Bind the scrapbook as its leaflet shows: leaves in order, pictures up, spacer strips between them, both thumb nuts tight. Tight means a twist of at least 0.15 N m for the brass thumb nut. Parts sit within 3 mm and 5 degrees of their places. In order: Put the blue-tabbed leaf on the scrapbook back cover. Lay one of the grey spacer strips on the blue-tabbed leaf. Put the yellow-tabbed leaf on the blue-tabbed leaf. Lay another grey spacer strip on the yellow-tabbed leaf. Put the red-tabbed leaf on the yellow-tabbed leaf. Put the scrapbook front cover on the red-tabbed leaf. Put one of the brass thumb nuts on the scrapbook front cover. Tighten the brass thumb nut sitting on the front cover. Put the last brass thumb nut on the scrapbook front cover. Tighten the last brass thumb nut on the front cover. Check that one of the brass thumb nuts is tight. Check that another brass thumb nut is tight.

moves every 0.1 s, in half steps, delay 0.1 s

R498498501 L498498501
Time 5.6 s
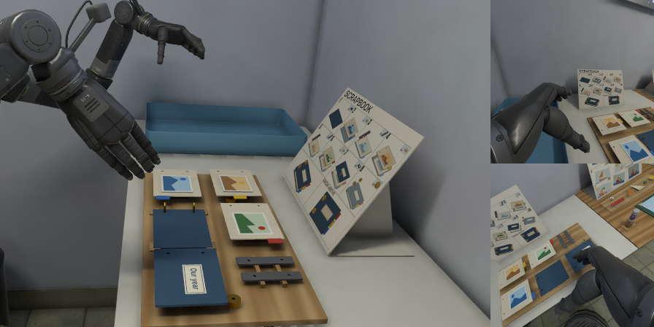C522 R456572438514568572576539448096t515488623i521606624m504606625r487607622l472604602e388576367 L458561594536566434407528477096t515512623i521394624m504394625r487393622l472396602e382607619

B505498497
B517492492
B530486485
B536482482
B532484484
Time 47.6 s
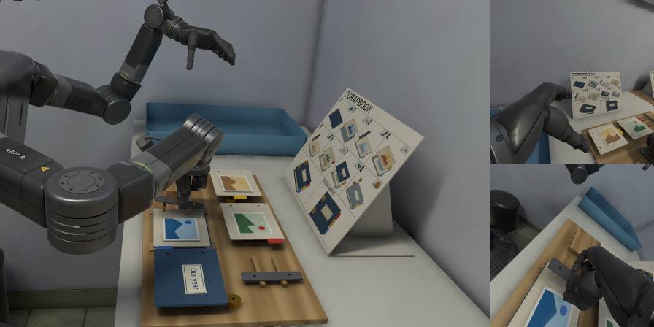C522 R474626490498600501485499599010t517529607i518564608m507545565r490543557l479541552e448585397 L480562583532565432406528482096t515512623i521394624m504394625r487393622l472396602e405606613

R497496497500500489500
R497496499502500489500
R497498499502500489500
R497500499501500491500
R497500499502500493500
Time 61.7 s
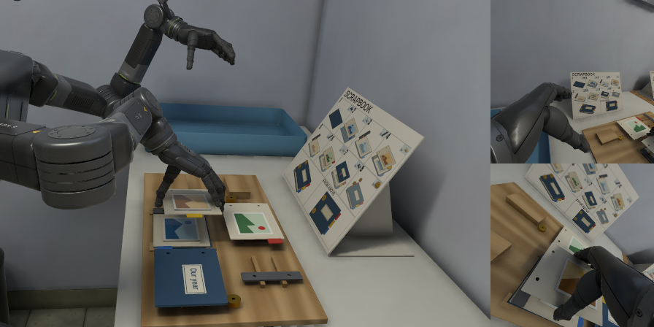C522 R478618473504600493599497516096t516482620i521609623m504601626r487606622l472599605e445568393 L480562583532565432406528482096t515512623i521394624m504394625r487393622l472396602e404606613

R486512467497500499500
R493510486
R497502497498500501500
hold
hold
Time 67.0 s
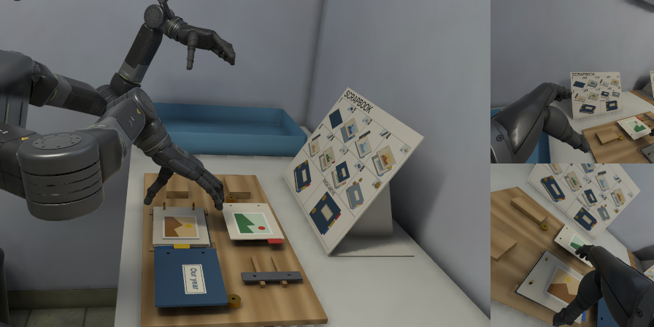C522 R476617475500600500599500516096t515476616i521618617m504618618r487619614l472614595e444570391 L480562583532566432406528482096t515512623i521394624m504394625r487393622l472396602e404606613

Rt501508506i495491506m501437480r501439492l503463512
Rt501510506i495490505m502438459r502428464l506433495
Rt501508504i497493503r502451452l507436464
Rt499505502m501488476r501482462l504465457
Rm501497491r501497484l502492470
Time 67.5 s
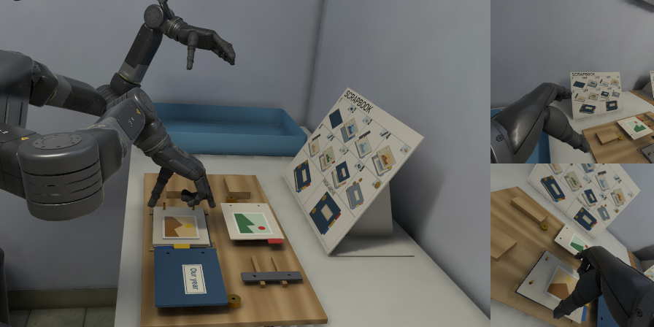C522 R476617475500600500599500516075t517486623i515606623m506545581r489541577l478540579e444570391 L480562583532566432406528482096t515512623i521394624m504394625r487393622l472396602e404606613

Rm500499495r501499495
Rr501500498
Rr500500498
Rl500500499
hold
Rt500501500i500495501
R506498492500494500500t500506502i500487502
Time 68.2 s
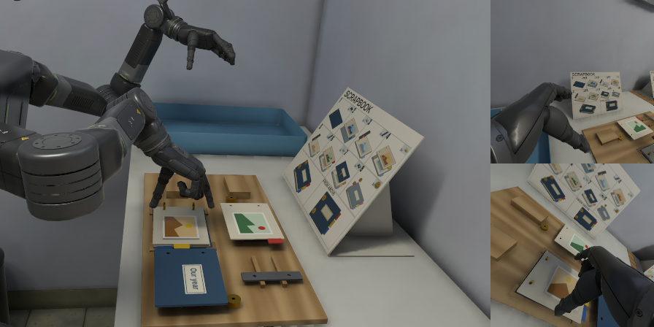C522 R476617475500600500599500516071t515488623i515604624m506544574r490540566l479539560e444570391 L480562583532566432406528482096t515512623i521394624m504394625r487393622l472396602e404606613

R515496482500484500500t500511501i500483497
R531494468502468499500t500514500i500486493
R547492454502452499500t500511498i500488486
R560492441500440500500t500509493i501489486e449506444
R565494437500436500500t500511487i501489491e458504458
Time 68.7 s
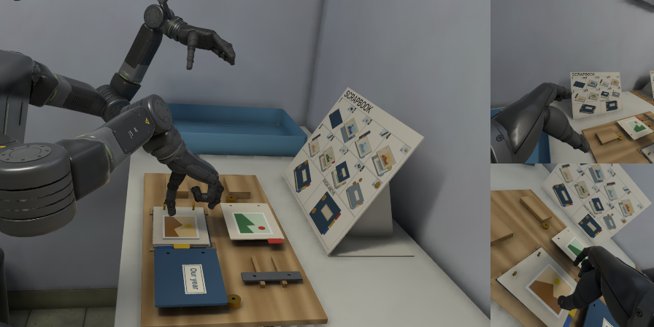C522 R485617466499600500589501546042t516505622i516579612m506543574r490540566l479539560e435571381 L480561583532565432406528482096t515512623i521394624m504394625r487393622l472396602e404606613

R567496436500434500500t500511485i500497496
R565498437501434497500t500512489i500498499
R563502438501434497500t499500500i500497499
R565506437499432498500t499499503i501494499m500500497r500501498l500501498
R566510439499430498500t500502498i500498500m501500500r500501500l500501500
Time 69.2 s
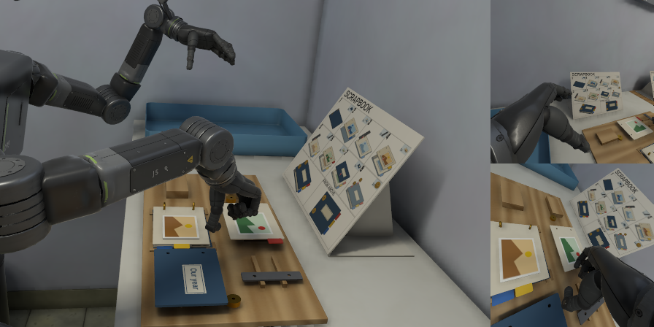C522 R503617449499600500548501587028t515515611i517572607m506544574r490540566l479539559e433575379 L480562583532566432406528482096t515512623i521394624m504394625r487393622l472396602e404606613

R567512438499430498500t501502495m500500501
R561514443499436498500r500500501
R552514450499444498500t501503499
R544514457499452498500t500502500i500498500m500500499
R534508465499464498500t500503500i500497499m500500497r500500497l501500498
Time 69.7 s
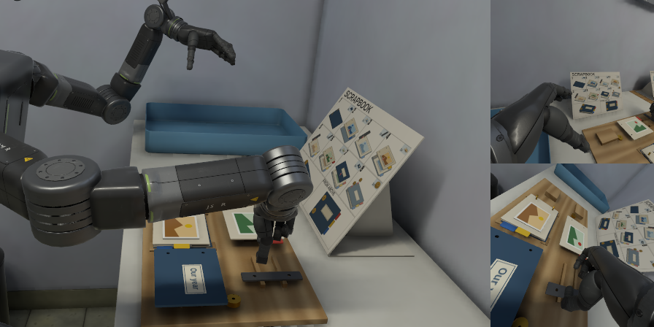C522 R517621436499600500497499600023t516520607i517572608m506544574r490541566l478540560e447578396 L480562583532566432406528482096t515512623i521394624m504394625r487393622l472396602e404606613

R523506475499474498500t500499500i500501500m501500500r500499500l500499500
R512502485497486499500t501501500m500500501r500500501
hold
Rt500502500
hold
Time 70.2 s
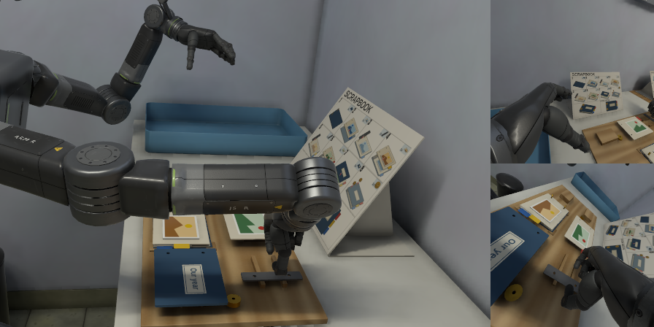C522 R521622432500600500484500599022t517521606i517572608m506544574r490540566l478539560e453577405 L480561583532566432406528482096t515512623i521394624m504394625r487393622l472396602e404606613

hold
R500504500500500500500
R503512501
R505524502
R503532501
R498532501
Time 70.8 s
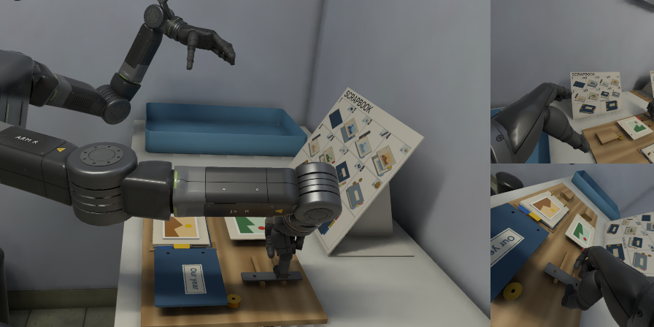C522 R522626432500600500484500599021t517522606i517572608m506544574r490540566l478539560e454579408 L480562583532566432406528482096t515512623i521394624m504394625r487393622l472396602e404606613

R497522499
R497512499
hold
hold
hold
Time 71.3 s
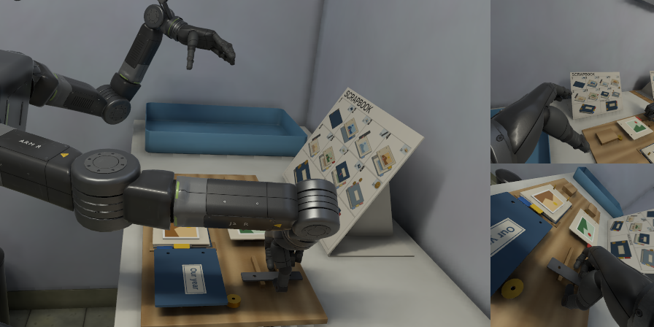C522 R522630432500600500484500599021t517522606i517572608m506544574r490540566l478539560e454581409 L480562583532566432406528482096t515512623i521394624m504394625r487393622l472396602e404606613

Rt501505500i501495500
hold
Ri500495500
Rt500502500i500495500
Ri500495500
Rt500502500i501495500
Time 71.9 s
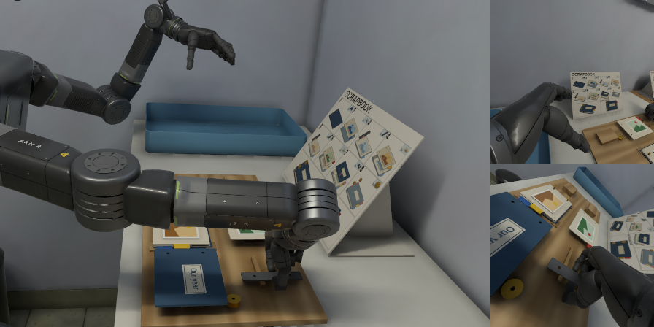C522 R522630432500600500484500599012t517527607i518565608m506544574r490540566l478539560e454581409 L480562583532566432406528482096t515512623i521394624m504394625r487393622l472396602e404606613

Rt500503500i500495500
Rt500504500i500495500
Rt500501499i500498499r500500499
Rt500503498i501496498m500500497r500500497l501501498
Ri501496497l501501497
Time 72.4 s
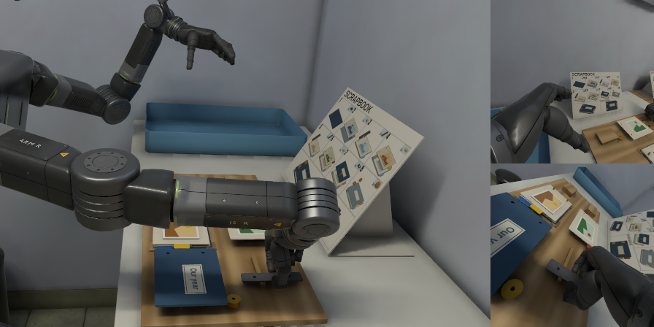C522 R522630432500600500484500599010t517528607i518563608m506544573r490540565l478539559e454581409 L480562583532566432406528482096t515512623i521394624m504394625r487393622l472396602e404606613

Rt501505498i501495498m500500497r500500497
Rm500500497r500500497l501500498
Rt500504498m500500497r500500497l500500498
Rm500500497r500500497l500500498
R496496499
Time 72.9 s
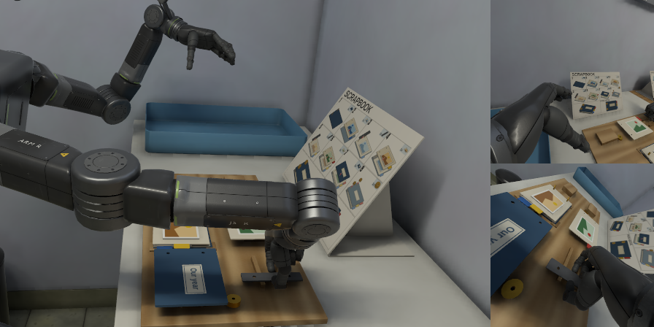C522 R522630432500600500484500599010t518529607i518563608m506544568r490540561l479540555e454581409 L480562583532566432406528482096t515512623i521394624m504394625r487393622l472396602e404606613

R496482499m500500497r500501497l500501498
R496464501
R489440510e497470486
R476432521501500502500e488468470
R455448541i501494497m500501499r500501499l500501499
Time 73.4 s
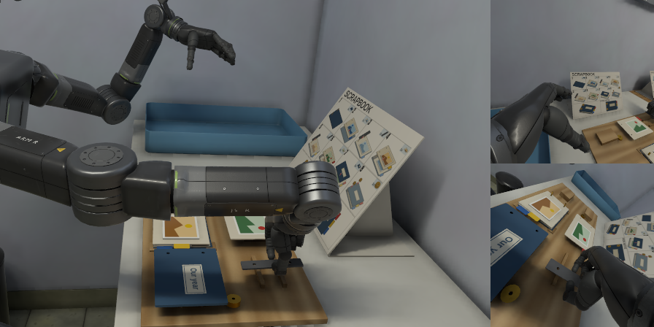C522 R520620434499600500484500599010t518529607i518563609m506544565r490541558l478541553e452576404 L480562583532566432406528482096t515512623i521394624m504394625r487393622l472396602e404606613

R440476559
R429492569501500502500
R425496575
R425498575e481502471
R423498576501500502500e486498479
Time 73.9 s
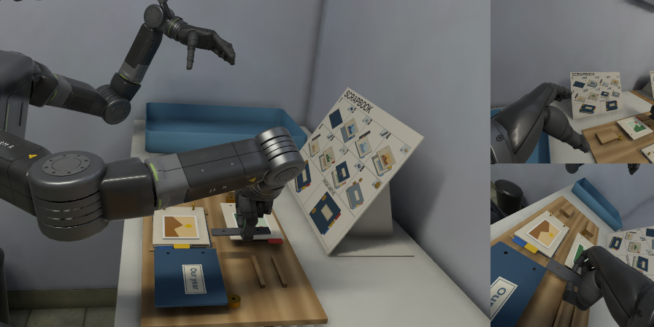C522 R503617452499600499484500599010t518529607i518563608m506545564r490542557l478542552e445577392 L480561583532566432406528482096t515512623i521394624m504394625r487393622l472396602e404606613

R423498576e491498486
R425498577501500504500e496502495
R426496574
R425498575
R429504569
